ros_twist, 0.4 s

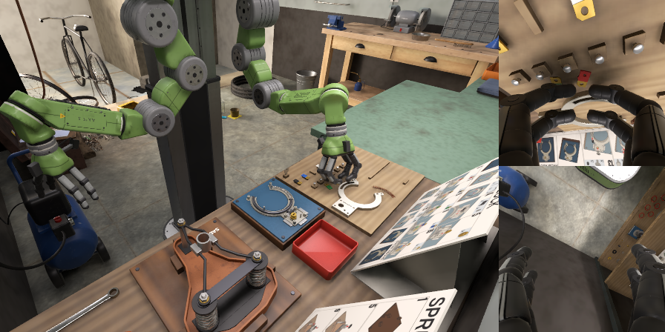R 69 -525 845, 0 0 -100, 87 50 0, 126, tips 18 -74 147, 18 74 147, -18 74 147, -18 -74 147. L 550 108 828, 38 -14 -91, 36 93 1, 14, tips 18 15 130, 18 -15 130, -18 -15 130, -18 15 130. Base. Camera 838 -564 1365, -59 57 -58, 69 72 1

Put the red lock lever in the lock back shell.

right_twist: {linear: {x: 0.000, y: 0.000, z: 0.000}, angular: {x: 0.00, y: 0.00, z: 0.00}}
right_gripper: {position: 0.126}
right_thumb: {thumb_x: 0.000, thumb_y: 0.000, thumb_z: 0.000}
right_index: {index_x: 0.000, index_y: 0.000, index_z: 0.000}
right_middle: {middle_x: 0.000, middle_y: 0.000, middle_z: 0.000}
right_ring: {ring_x: 0.000, ring_y: 0.000, ring_z: 0.000}
left_twist: {linear: {x: 0.000, y: -0.001, z: -0.022}, angular: {x: -0.02, y: 0.01, z: 0.00}}
left_gripper: {position: 0.014}
left_thumb: {thumb_x: 0.000, thumb_y: 0.000, thumb_z: 0.002}
left_index: {index_x: 0.000, index_y: -0.001, index_z: 0.003}
left_middle: {middle_x: 0.000, middle_y: -0.001, middle_z: 0.003}
left_ring: {ring_x: 0.000, ring_y: 0.001, ring_z: 0.003}
cmd_vel: {linear: {x: 0.000, y: 0.000}, angular: {z: 0.000}}
